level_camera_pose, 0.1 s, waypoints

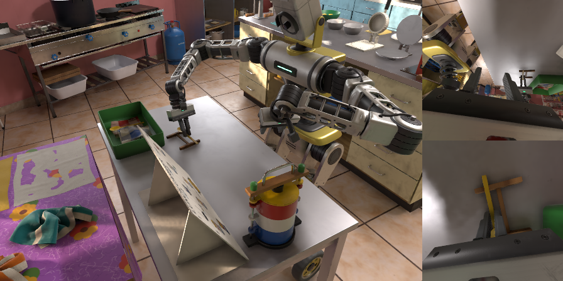R -132 735 1161, 20 94 -28, -82 0 -57, 9. L 177 547 873, -7 81 58, -99 0 -12, 48. Base. Camera 757, -2 56 83, 100 4 0
R467684540520594472418500443009 L544637468493581558401500488048 B500500500

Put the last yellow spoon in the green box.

R467680540519594472418500443006
